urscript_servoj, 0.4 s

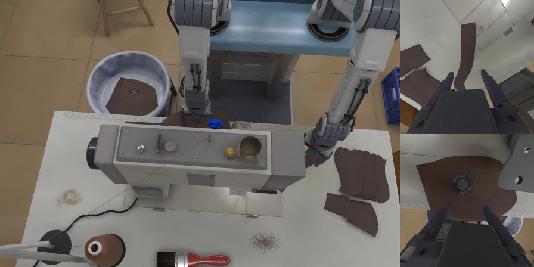R joints 4 41 140 1 -1 -5, 551 -205 47, 0 0 -100, 0 -100 0, 80. L joints -5 40 118 -1 22 -29, 656 152 83, -1 0 -100, -57 -82 0, 67. Torso joints 717. Camera 1018 -156 1122, -37 -3 -93, -7 100 -1
servoj([0.0737, 0.7138, 2.4485, 0.0090, -0.0212, -0.0826]) # right
rq_move(0) # right
servoj([-0.0901, 0.7043, 2.0647, -0.0104, 0.3801, -0.5091]) # left
rq_move(43) # left
set_torso([0.717])

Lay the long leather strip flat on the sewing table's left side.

servoj([0.0739, 0.7140, 2.4480, 0.0058, -0.0202, -0.0792]) # right
servoj([-0.1396, 0.8955, 1.9268, 0.0132, 0.3222, -0.6187]) # left
